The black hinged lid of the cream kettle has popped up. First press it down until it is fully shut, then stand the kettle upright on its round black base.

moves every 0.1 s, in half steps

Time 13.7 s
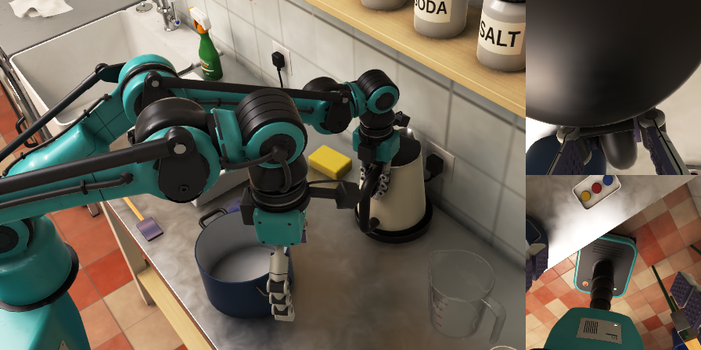C543 R488664373500600500482500402116e383600351 L530737482499600499580500440018e435638453

R496496499
hold
hold
hold
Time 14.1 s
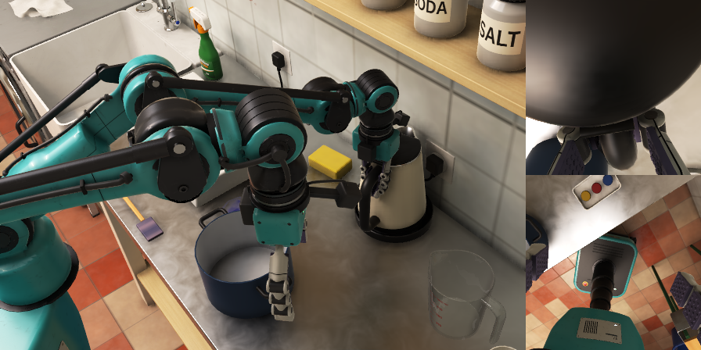C543 R488664373500600500482500402116e383600351 L530737482499600499580500440018e435639454

L501496504
L502488499
L506488495
L504490493
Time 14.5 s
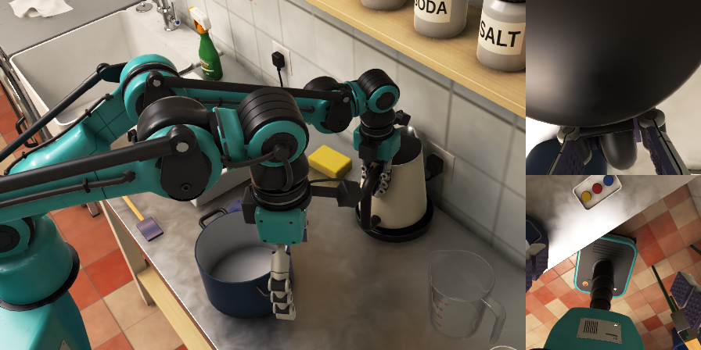C543 R489664374500600500482500402116e383600351 L531737482499600499581500441018e435639453

L500492492
L498496493
R495496496
L499496498
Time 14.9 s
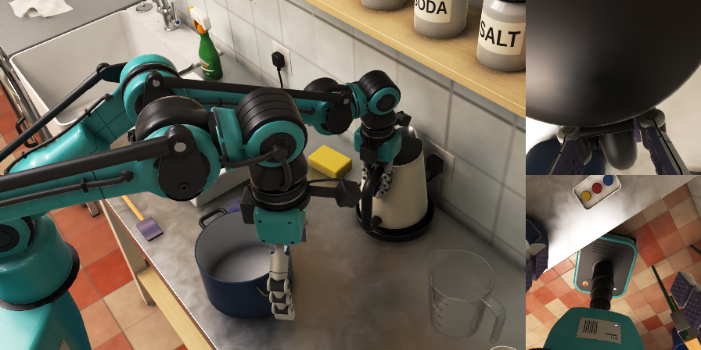C543 R488664373500600500482500402116e382600351 L531737482499600500581501441018e435638453

hold
hold
hold
L499502498500500500540
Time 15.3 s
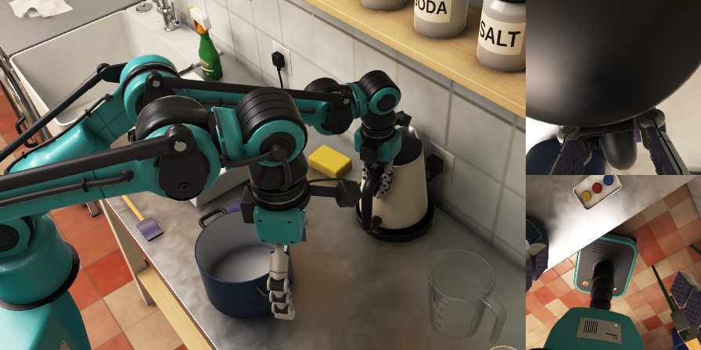C543 R488664373500600500482500402116e383600351 L531737482499600500581501441018e435639453

L497498497500500500540
L497494497500500500540
L496490499502502499536
R497496497 L495488496
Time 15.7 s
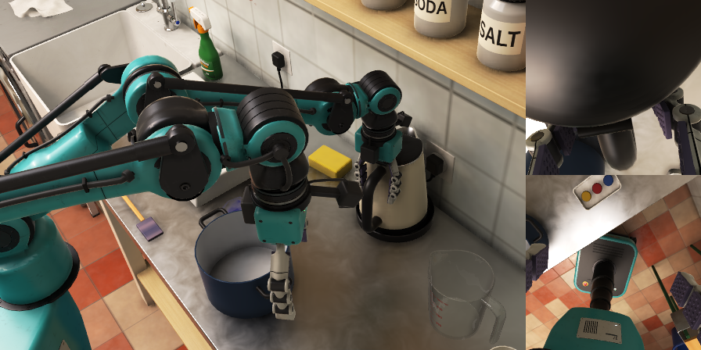C543 R488664373500600500482500402116e383600351 L532737481499600500581501441062e435639453

L492490493
L485486481
L474480467
L461468447
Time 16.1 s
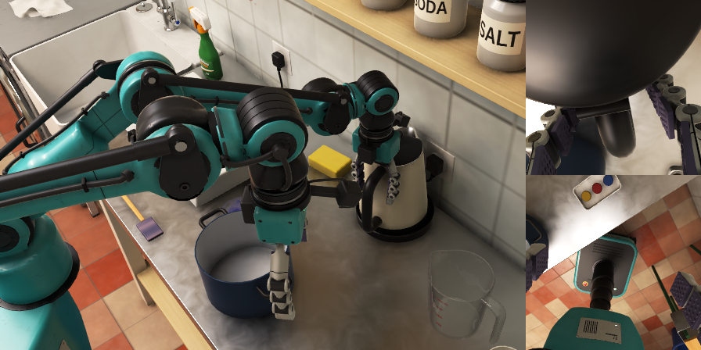C543 R488664373500600500482500402116e383600351 L530735479499600500581501441062e434635451

L449458433
L442448422
L440444420
L442442422
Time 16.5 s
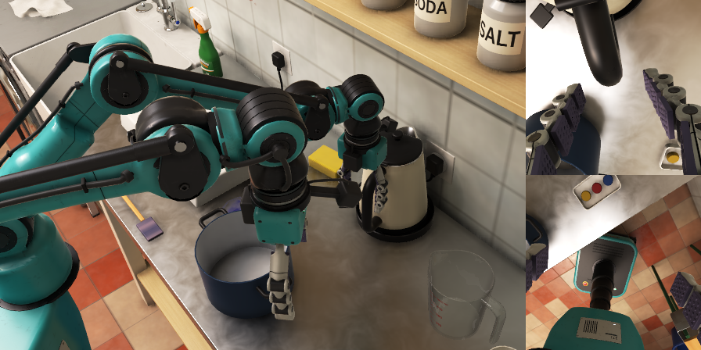C543 R488664373500600500482500402116e383600351 L521728468500600501581501441062e427623445

L447444426
L455450439
L464460452
L477476470
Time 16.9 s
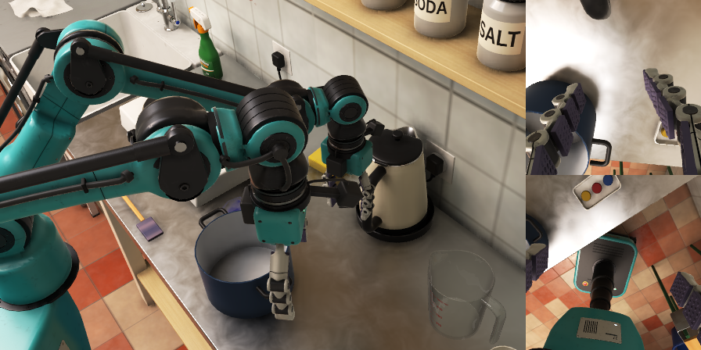C543 R488664373500600500482500402116e383600351 L513720457500600501581501441062e419613440

hold
L495494494
hold
hold
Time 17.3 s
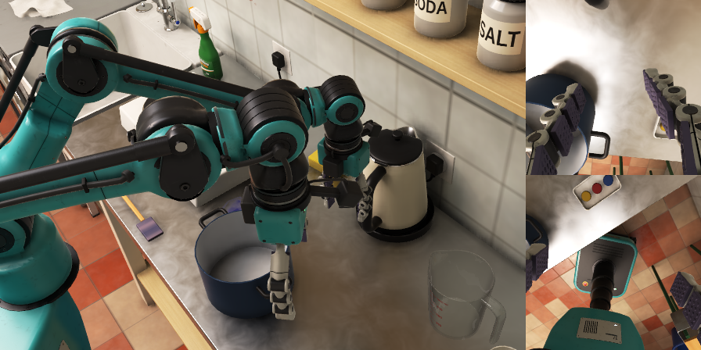C543 R488664373500600500482500402116e383600351 L512719455499600500581501441062e418612439

hold
hold
hold
hold
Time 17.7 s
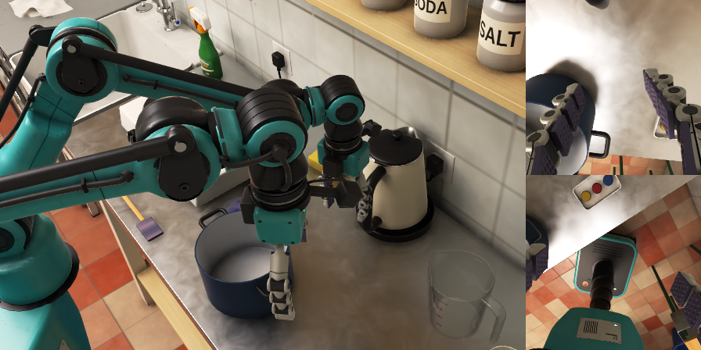C543 R488664373500600500482500402116e383600351 L512719455499600500581501441062e418612439

hold
hold
hold
hold
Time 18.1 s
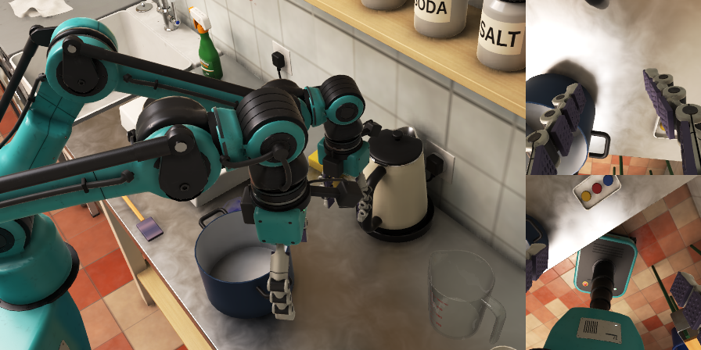C543 R488664373500600500482500402116e383600351 L512719455499600500581501441062e418612439

hold
hold
hold
hold
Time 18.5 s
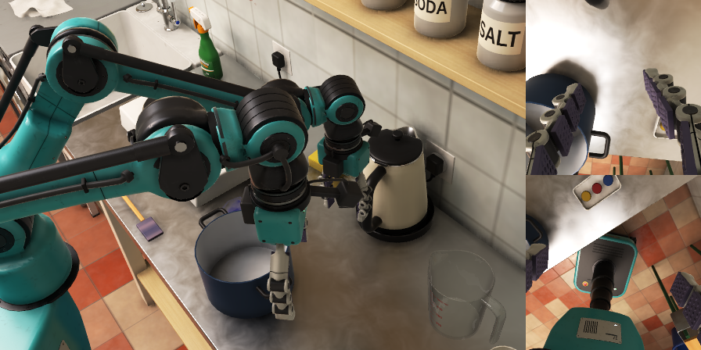C543 R488664373500600500482500402116e383600351 L512719455499600500581501441062e418612439

done
